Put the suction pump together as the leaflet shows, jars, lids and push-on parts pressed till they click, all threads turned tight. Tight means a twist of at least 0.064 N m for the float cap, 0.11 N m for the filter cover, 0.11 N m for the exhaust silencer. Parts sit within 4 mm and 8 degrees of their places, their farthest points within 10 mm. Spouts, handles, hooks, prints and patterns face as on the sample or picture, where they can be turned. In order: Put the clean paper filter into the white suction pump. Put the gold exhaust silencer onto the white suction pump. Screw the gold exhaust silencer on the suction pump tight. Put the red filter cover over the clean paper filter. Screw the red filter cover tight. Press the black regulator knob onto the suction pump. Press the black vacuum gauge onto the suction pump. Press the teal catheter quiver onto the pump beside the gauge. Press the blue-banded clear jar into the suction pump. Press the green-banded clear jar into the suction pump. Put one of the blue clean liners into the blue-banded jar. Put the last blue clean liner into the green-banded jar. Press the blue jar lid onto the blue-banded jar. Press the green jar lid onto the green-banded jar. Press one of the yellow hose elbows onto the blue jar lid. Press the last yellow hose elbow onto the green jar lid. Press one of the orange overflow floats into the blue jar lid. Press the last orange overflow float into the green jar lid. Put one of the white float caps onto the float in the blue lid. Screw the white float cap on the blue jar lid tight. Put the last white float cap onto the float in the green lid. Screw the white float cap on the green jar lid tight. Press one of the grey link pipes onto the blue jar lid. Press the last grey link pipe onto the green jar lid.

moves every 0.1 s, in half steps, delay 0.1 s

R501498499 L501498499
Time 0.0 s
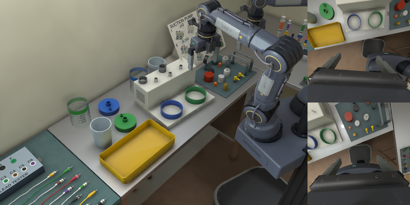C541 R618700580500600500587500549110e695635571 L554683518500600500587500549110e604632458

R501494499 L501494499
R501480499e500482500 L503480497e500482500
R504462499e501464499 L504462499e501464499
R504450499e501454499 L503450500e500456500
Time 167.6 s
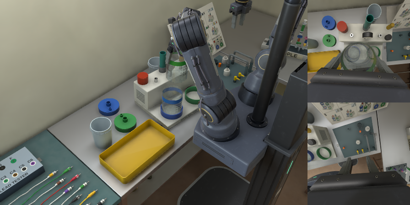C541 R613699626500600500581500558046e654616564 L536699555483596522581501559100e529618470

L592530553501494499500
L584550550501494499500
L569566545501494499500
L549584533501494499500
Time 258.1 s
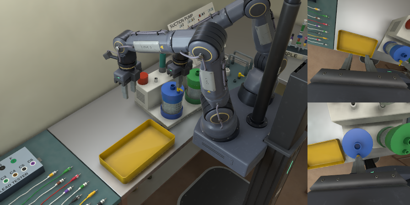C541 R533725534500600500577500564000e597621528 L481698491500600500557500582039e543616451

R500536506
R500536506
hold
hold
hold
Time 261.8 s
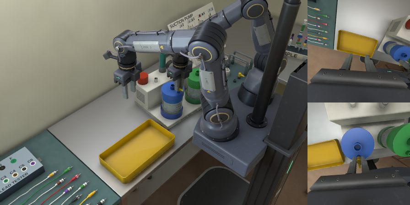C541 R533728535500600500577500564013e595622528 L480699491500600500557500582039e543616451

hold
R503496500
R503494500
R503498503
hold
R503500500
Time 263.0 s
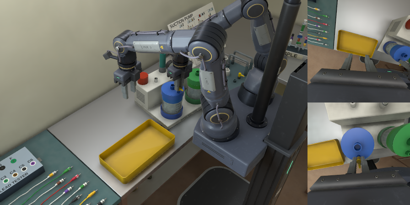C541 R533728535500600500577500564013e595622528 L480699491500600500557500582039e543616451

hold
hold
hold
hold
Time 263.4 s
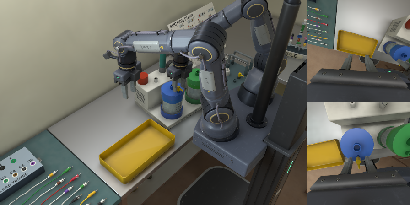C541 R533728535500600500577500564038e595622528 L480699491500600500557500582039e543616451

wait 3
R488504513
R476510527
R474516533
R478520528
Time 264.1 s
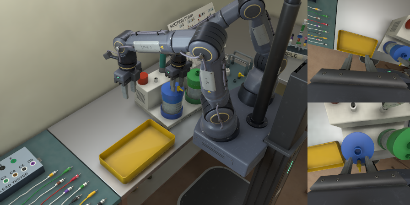C541 R529730539501600500577500564038e590624530 L480699491500600500557500582039e543616451

R487522518
R498524506
R503524500
R503534500
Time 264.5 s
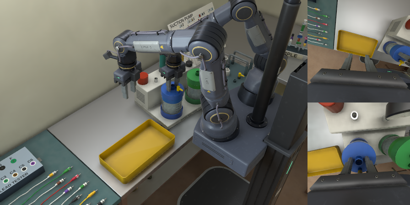C541 R527733542500600500577500564038e587626531 L481698491500600500557500582039e543616451

R503534500
hold
hold
hold
R504516501
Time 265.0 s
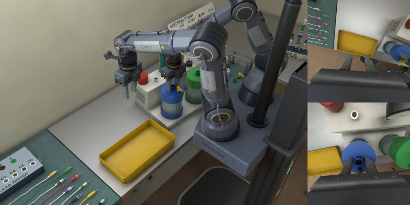C541 R527734542500600500577500564038e587626531 L481699490500600500557500582039e543616451

R506502500
R514488491
R521476479
R531472468
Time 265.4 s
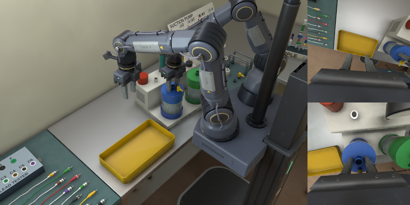C541 R528732540500600500577500564038e590624530 L480699491501600500557500582039e543616451

R536478465
R523488477
R511496491
hold
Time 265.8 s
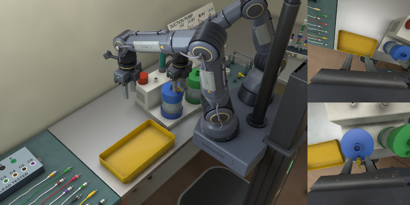C541 R533728535500600500577500564038e595622528 L481698491500600500557500582039e543616451

R503498500500500500462
hold
hold
hold
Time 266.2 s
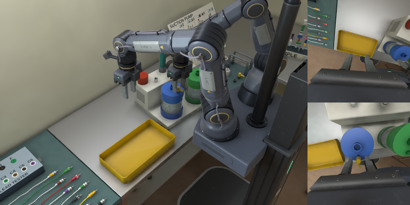C541 R533728534500600500577500564036e595622528 L480699491500600500557500582039e543616451

R501500501
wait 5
R504498501
R503496500
R501496501
hold
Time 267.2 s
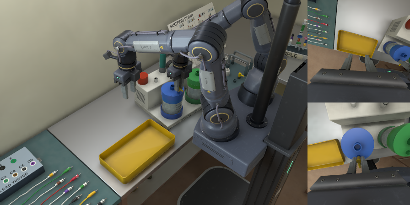C541 R533728534500600500577500564013e595622528 L480699491500600500557500582039e543616451

hold
R501496501500500500515
hold
hold
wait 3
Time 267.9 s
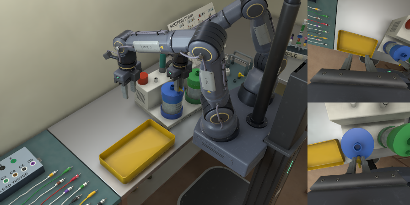C541 R533728535501600500577500564028e595622528 L480699491500600500557500582039e543616451

R503498500
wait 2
R503482500
R503464500e520490496
R506462502
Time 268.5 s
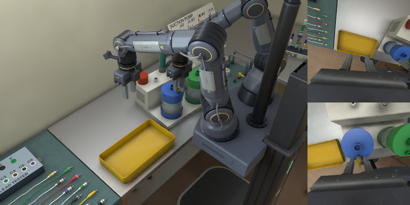C541 R533725535500600500577500564028e597621528 L480699491501600500557500582039e543616451

R513468506500498500500
R530478524500496500500
R551488542500496500500
R569494558500496500500
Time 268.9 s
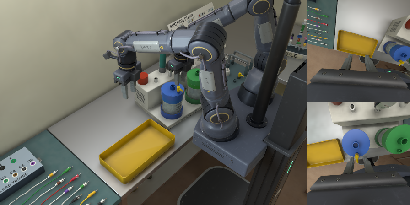C541 R537719538500600500576500565028e603617532 L480699491501600500557500582039e543616451

R578496566500496500500
R582498570500496500500
R584502572
R584506572500498500500
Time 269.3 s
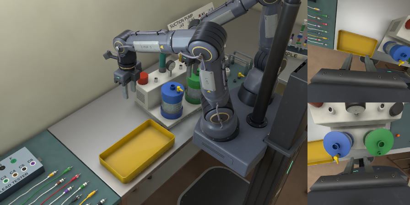C541 R553719553500600500574500567028e616613542 L481699491501600500557500582039e543616451

R584506572e560492538
R584508572503498500500
R583508569503496500500
R584510572
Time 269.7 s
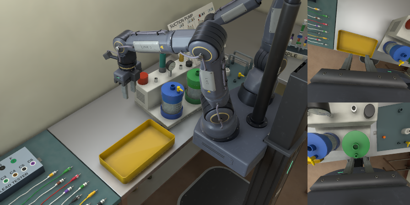C541 R571721568500600500573500569028e630612552 L481699491501600500557500582039e543616451

R584514572
R582516570501498499500
R582516570
R581520572501498499500
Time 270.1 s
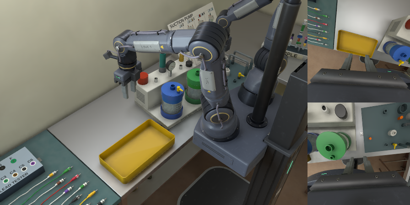C541 R588724583500600500572500570028e643613560 L481699491501600500557500582039e543616451

R581522572
R581526572501498499500
R579530570
R578536569501498499500
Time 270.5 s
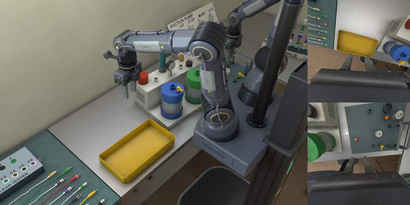C541 R605730598500600499570501571028e646614563 L481698491500600500557500582039e543616451

R575542566
R567550563503496500500
R561560557
R552574546501496499500
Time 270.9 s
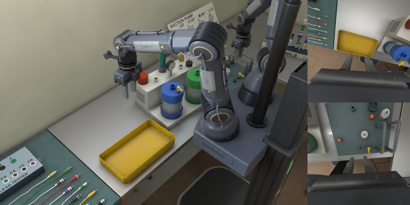C541 R620740612500600500569500572028e633616573 L481699491500600500557500582039e543616451

R543588536500496500500
R530588521
R516578509
R506558500
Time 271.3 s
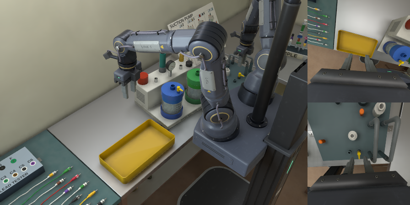C541 R628758619500600499567501574028e627628593 L481699491500600500557500582039e543616451

R503538497
R501518499
hold
hold
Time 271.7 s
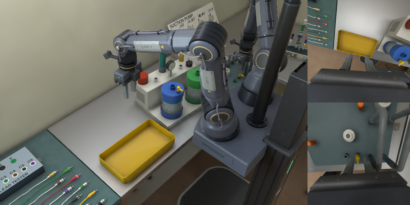C541 R628765619500600500568500574028e627631598 L481698491500600500557500582039e543616451

hold
hold
hold
R500500497
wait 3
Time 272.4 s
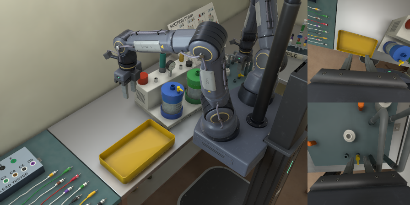C541 R628765619500600500568500574028e626631598 L481699491500600500557500582039e543616451

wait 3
R500510494500502500500
R500522492500506500500
R501526493
R501522496
